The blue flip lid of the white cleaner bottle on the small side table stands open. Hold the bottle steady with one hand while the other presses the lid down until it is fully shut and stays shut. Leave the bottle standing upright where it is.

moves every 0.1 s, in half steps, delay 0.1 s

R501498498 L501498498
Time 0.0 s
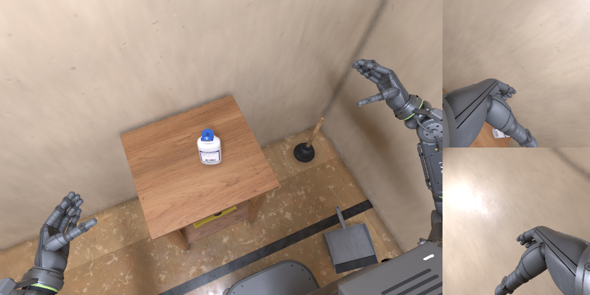C564 R581643366400495500502466594081t513490603i518589604m503590605r489590602l476588586e650701293 L431638288564497576570461440081t513510603i518411604m503411605r489410602l476412586e441686193

Lt506497501i500497499m500499500
Lt531478501i501492497m500492499r500497499
Lt549452489i503479488m500481496r499490496l498496498
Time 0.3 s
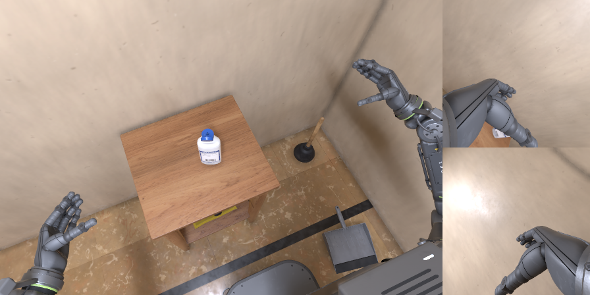C564 R581643366400495500502466594081t513490603i518589604m503590605r489590602l476588586e650701293 L431638288564497576570461440081t514510604i518410604m503410605r489410602l476412586e441686193

Lt543430472i504474481m500470487r497477487l495492494
Lt510425460i504477481m500471483r496474483l492487488
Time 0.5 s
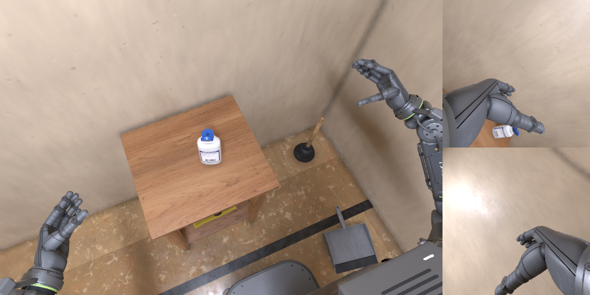C564 R581643366400495500502466594081t513490603i518589604m503590605r489590602l476588586e650701293 L431638288564497576570461440077t543492604i519403601m503402604r489406601l476412585e441686193

Lt488446469m500484489r497483488l492488488
Li501496496m500492493r499492493l495494494
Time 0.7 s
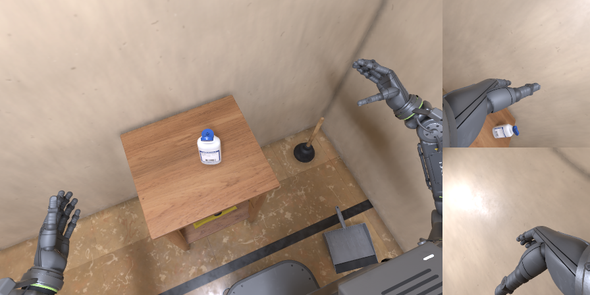C564 R581643366400495500502466594081t513490603i518589604m503590605r489590602l476588586e650701293 L431638288564497576570461440047t567443580i521386589m503381594r487389591l472406582e441686193

Lt491492496i499500500m500498498r500497497l497497497
Lt495505505i494520515m500520512r500507506l499501501
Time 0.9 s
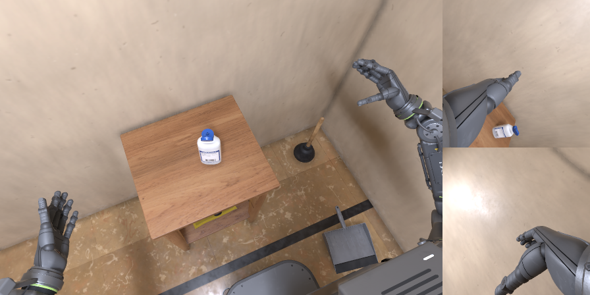C564 R581643366400495500502466594081t513490603i518589604m503590605r489590602l476588586e650701293 L431638288564497576570461440026t554417565i522383585m503375589r486382586l468401576e441686193

Lt493517510i492548522m500560514r502542517l502519510
Lt485529509i494566516m501583486r504576499l509553506
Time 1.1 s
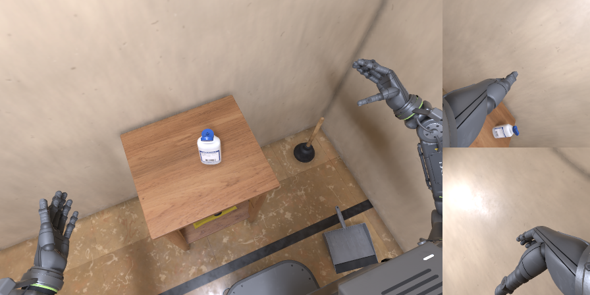C564 R581643366400495500502466594081t513490603i518589604m503590605r489590602l476588586e650701293 L431638288564497576570461440022t550417566i520387590m503378592r486382586l467400576e441686193

Lt475536500i498552505m502565462r505573467l513563481
Lt477531495i500527498m502531464r505543458l510544464
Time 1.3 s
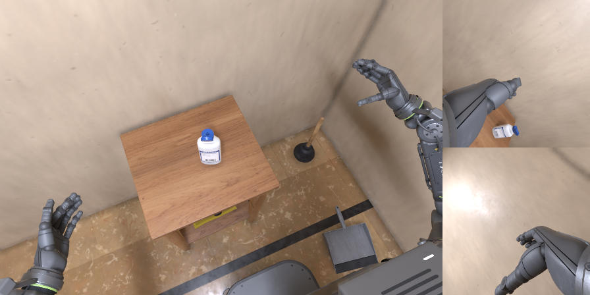C564 R581643366400495500502466594081t513490603i518589604m503590605r489590602l476588586e650701293 L431638288564497576570461440000t543430574i514429608m504433602r487424601l471423588e441686193

Li500505499m501507483r502512472
Li500504499m500502494
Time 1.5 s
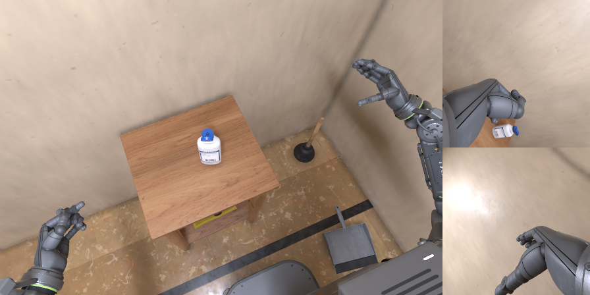C564 R581643366400495500502466594081t513490603i518589604m503590605r489590602l476588586e650701293 L431638288564497576570461440000t527452572i515456606m505462569r491465567l479466565e441686193

Lt495503497i500503499m500500496r500500495l501500495
R496508498499500497500t500502501i500497501m500499500r500495500l500497502 L507506503501500503500t498502498m500500497
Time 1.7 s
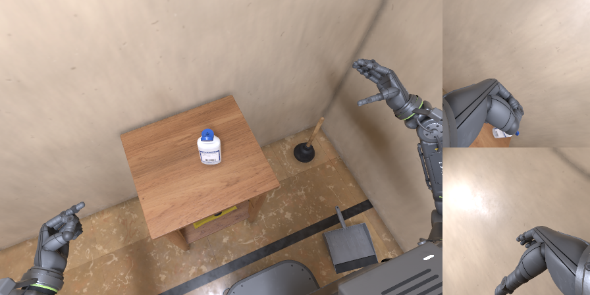C564 R581643366400495500502466594081t513490603i518589604m503590605r489590602l476588586e650701293 L431638288564497576570461440000t521461570i514455606m505463565r492467559l481467552e441686193

R485518500499498491500t500511503i500494502m500497501 L512516512503502508500t498501499i500502499
R464538502498498484500t500502501i500498501m500497500r500498500l500499501 L523532527505504515500t499501499
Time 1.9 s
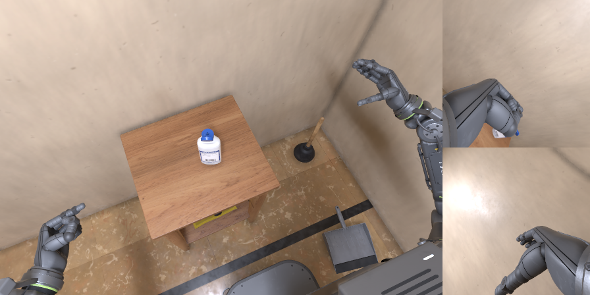C564 R581643366400495500502466594081t513490603i518589604m503589605r489589602l476587586e650701293 L431638288564497576570461440000t519462568i514459605m505463563r491466556l481467550e441686193

R446558505498496475500t500507502i500495501m500496500r500499500l500499501 L534548543506506522500i500499500
R430578507496496468500t501519502i500488502m500493500 L546560554505506528500i500499501
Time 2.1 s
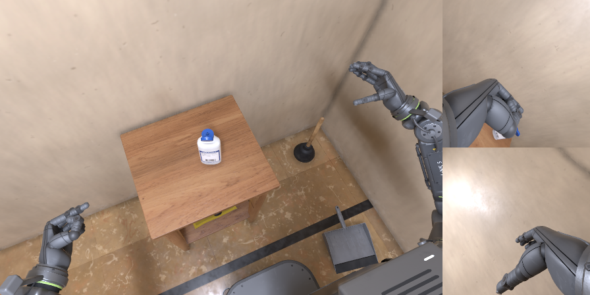C564 R578646367400499500500466594078t513496605i518585606m503587606r490585602l476585587e650701293 L432640290565498576570464439000t518463568i515461604m505463562r492466556l482467550e442687193

R420590510494494463500t500501500i500501500m500500499 L554568562505508535500i500499500
R414598509494494463500t500512501i500499500m500497500 L559570566503508538500i500499500
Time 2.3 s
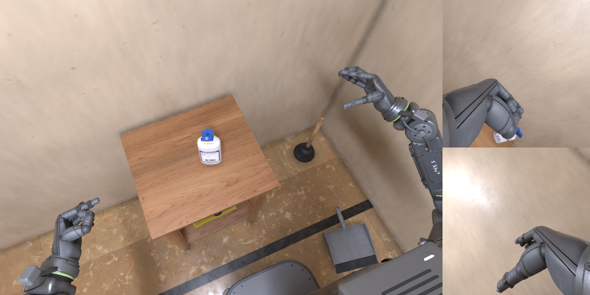C564 R573652367400507499497467595069t513500606i518578607m503584606r490585602l476585588e651699294 L435645294566502575572470437000t518463568i515461604m505463562r492466556l482467550e443689194

R411602510494494463500t500488498i500509498m500502500 L560570569503508540500
R410604512496494464500i500506498 L562568570501506539500i500501500
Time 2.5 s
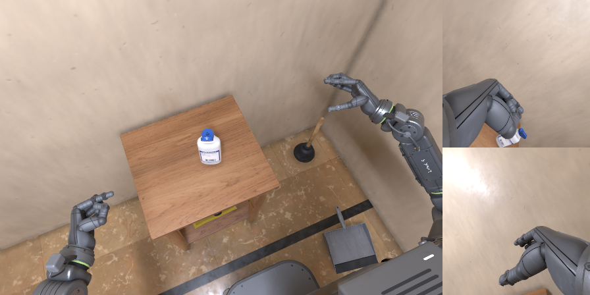C564 R566659368401517497492470595065t513503606i518579607m503584605r490585602l476584588e651698296 L440651300568508573573478435000t518463568i515461604m505463562r492466556l482467550e443690195

R408606511495496465500t500489498 L564566570498506540500
R407606510495496465500 L566564569496506540500i500501500
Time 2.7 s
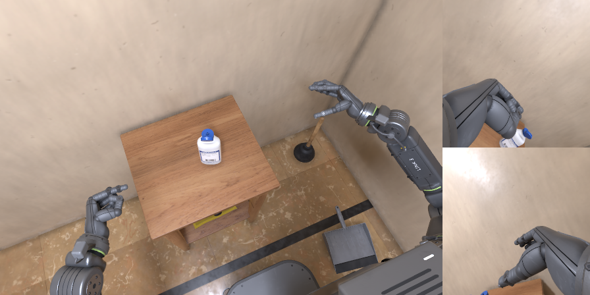C564 R559668369404526495487472595071t513499606i517580607m503584605r490585602l476584588e649697300 L445657305568515572574487434000t518463568i515460604m505463562r492466556l482467550e442690196

R407606510496496468500e429532535 L566562569494506541500i500499500
R404606511495496470500 L564560569494506541500
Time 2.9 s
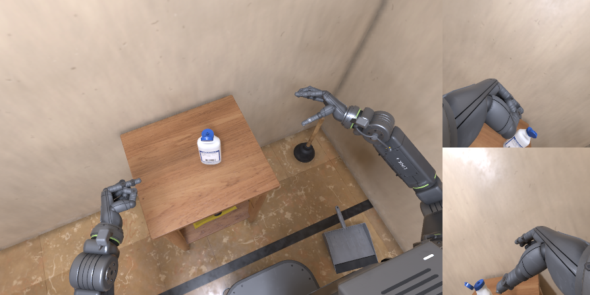C564 R551677370407535493484475595076t513495605i517581607m503585605r490585602l476584588e645699303 L450663311567523571574494432000t518463568i515461604m505463562r492466556l482467550e441689199

R403606509496496472500 L564558569494504541500
R401604508496496474500 L566558569492504540500
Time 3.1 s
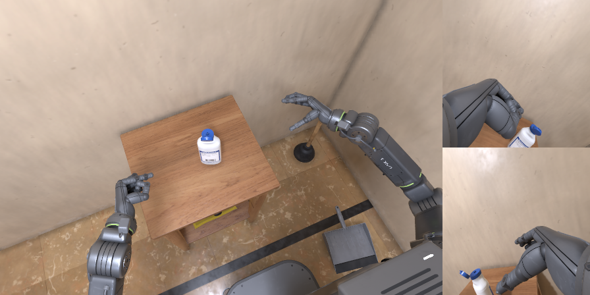C564 R544686371410543492480477595076t513494605i517581607m503585605r490585602l476584588e639701305 L455668317565532569573501431000t518463568i515462604m505463562r492466556l482467550e439689203

R400604505497496477500 L568556570491504542500i500499501
R398602505497498477500 L572556572491504542500
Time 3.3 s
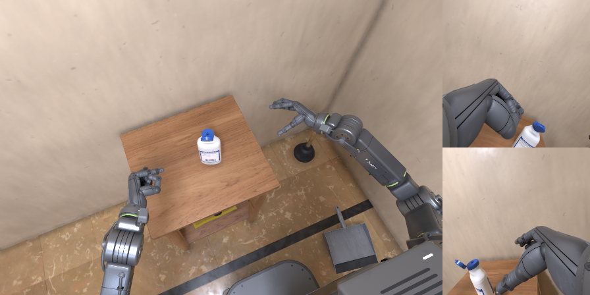C564 R536695372413549490478480595076t513494605i517581607m503585605r490585602l476584588e633704307 L460673323562540568571508430000t518463568i515462604m505463562r492466556l482467550e439691209

R395602501498498480500 L572556572491504542500
R400594499499498482500 L569554568491504537500i499498501
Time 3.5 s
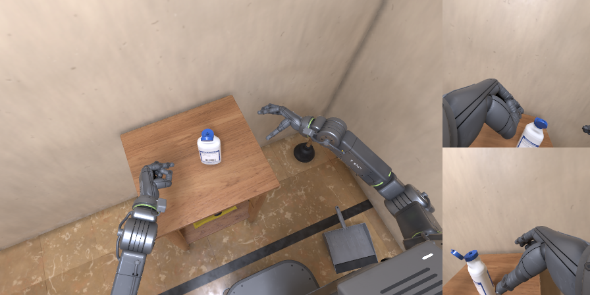C564 R528703373417554489476482595076t513494605i517581607m503585605r490585602l476584588e626706309 L465678328558548566569514429000t518463568i515461604m505463562r492466556l482467550e441694217

R412582497499498487500i500503499 L559548560493504532500
R430562496500498489500 L550538547496502524500
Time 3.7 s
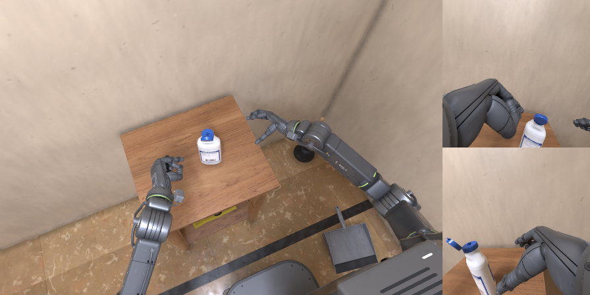C564 R520711373420558488474484595076t513494605i517581607m503585605r490585602l476584588e618708310 L470683334553556564567519428000t518463568i515460604m505463562r492466556l482467550e443698224

R448544495499500493500e444512498 L536528533499502519500
R467526495e460508496 L525518519
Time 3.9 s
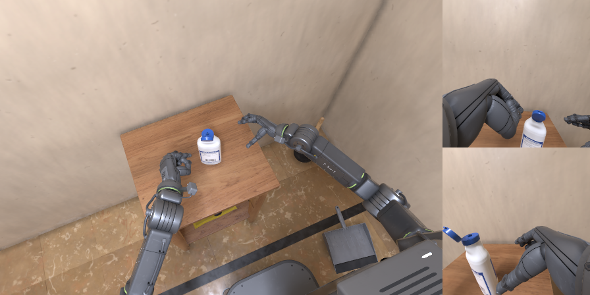C564 R514717373422561487473485595076t513494605i517581607m503585605r490585602l476584588e612710310 L474687339549561563564523427000t518463568i514460604m505463562r492466556l482467550e446700230

hold
R494504498
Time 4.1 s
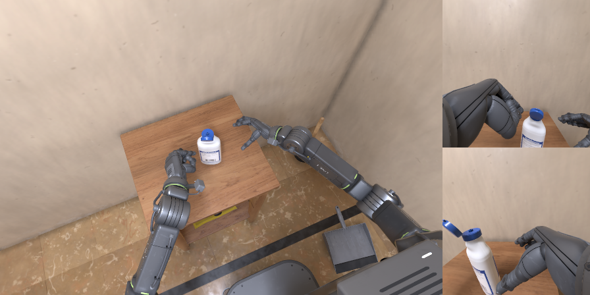C564 R511720373423562487473486595076t513494605i517581607m503585605r490585602l476584588e609710310 L477689341547563562563526427000t518463568i515460604m505463562r492466556l482467550e447701232

hold
hold
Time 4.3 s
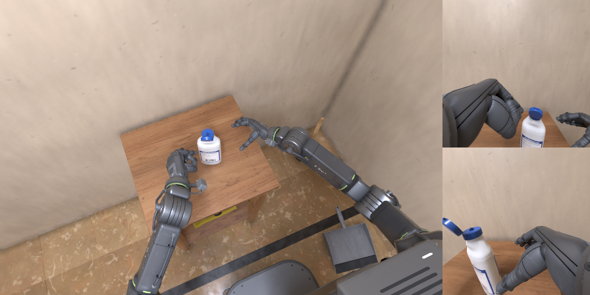C564 R510721373423562487473487595076t513494605i517581607m503585605r490585602l476584588e608711309 L477689341546563562563526427000t518463568i515460604m505463562r492466556l482467550e448702233

hold
hold
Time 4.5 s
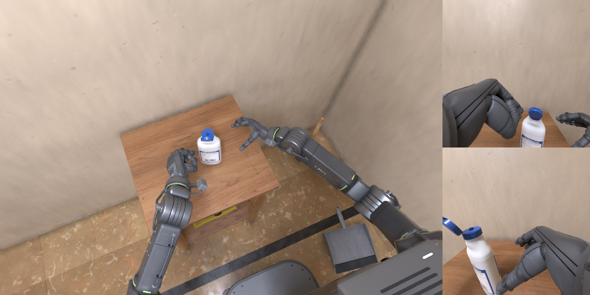C564 R510721373423562487473487595076t513494605i517581607m503585605r490585602l476584588e608711309 L477689341546563562563526427000t518463568i515460604m505463562r492466556l482467550e448702233

hold
hold
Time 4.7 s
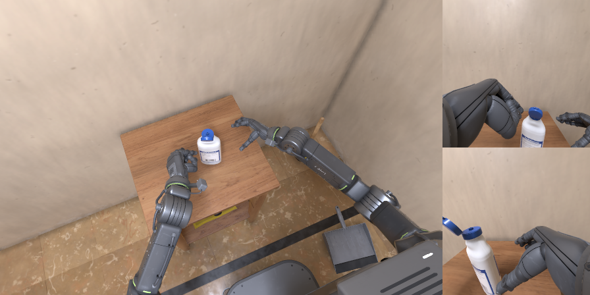C564 R510721373423562487473487595076t513494605i517581607m503585605r490585602l476584588e608711309 L477689341546563562563526427000t518463568i515460604m505463562r492466556l482467550e448702233

R503498497 L502498496
hold
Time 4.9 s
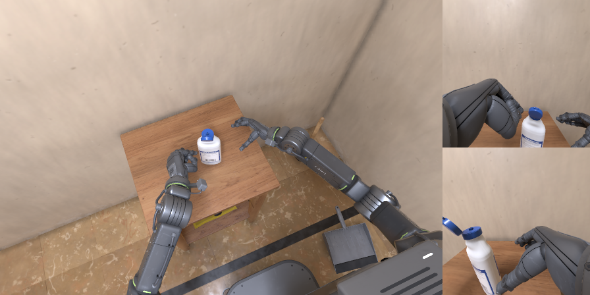C564 R510721373423562487473487595076t513494605i517581607m503585605r490585602l476584588e608711309 L477689341546563562563526427000t518463568i515460604m505463562r492466556l482467550e448702233

hold
hold
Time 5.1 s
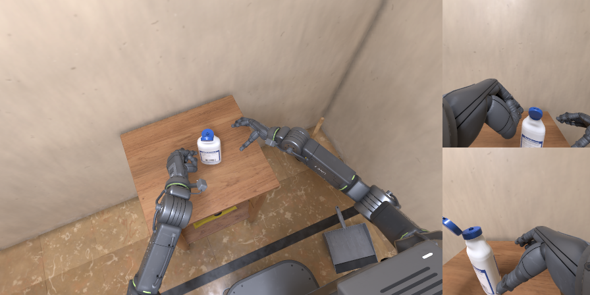C564 R510721373423562487473487595076t513494605i517581607m503585605r490585602l476584588e608711309 L477689341546563562563526427000t518463568i515460604m505463562r492466556l482467550e448702233

R489502495t500502500m500498500r500498500l500499500 L502500501
R477508492500502500500i500505499m500499500r500496500l500497501 L503504503
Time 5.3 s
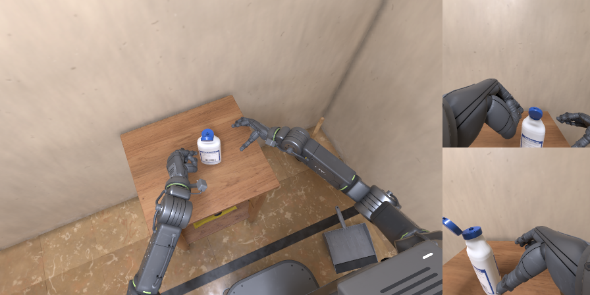C564 R510721373423562487473486595076t513494605i517581607m503585605r490585602l476584588e608711309 L477689341546563562563526427000t518463568i515460604m505463562r492466556l482467550e448702233

R459516489500504500500t500508502i500501500m500498500 L506510507
R445522486500506500500t500503500i500501499m500496500r500496500l500501500 L509514508
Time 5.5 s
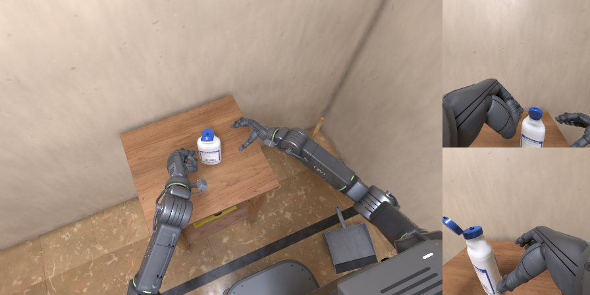C564 R509721372423562487473486595074t513496605i517582606m503584605r490583602l477583588e607711309 L477690341546563562563526427000t518463568i515460604m505463562r492466556l482467550e448702233

R436524486500506500500t500503500r500497500l500498502 L511520511
R435524485t500500499i500497499m500495500r500495500l500495502 L512524514
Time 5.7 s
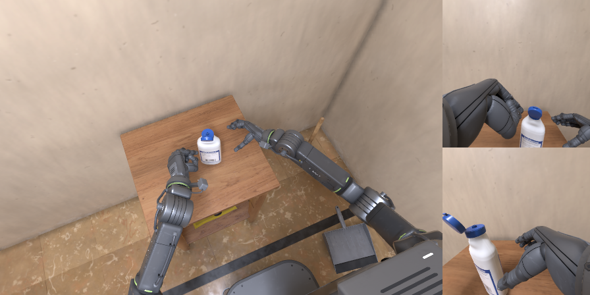C564 R505723371422562488474487596071t513499606i517583606m503582605r490581602l476582588e603712308 L478691342546563562563526427000t518463568i515460604m505463562r492466556l482467550e449703233

R435522485t500501499i500495499m500495500l500498501 L512526518
R438518487t500502500m500495500r500495500l500498501 L516524520
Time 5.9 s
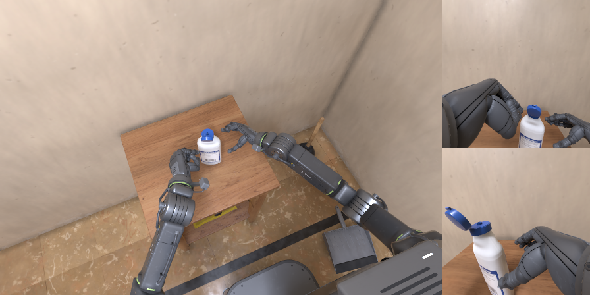C564 R499725370422562489476487596067t513500605i517580607m503579605r490579602l476580590e598713307 L478693343546563562563526427000t518463568i515460604m505463562r492466556l482467550e450704234

R446514490502502501500t500503500i500499499m500496500l500496502 L515524521
R456512492t500504500i500498500m500495500r500495500l501494502 L515522521
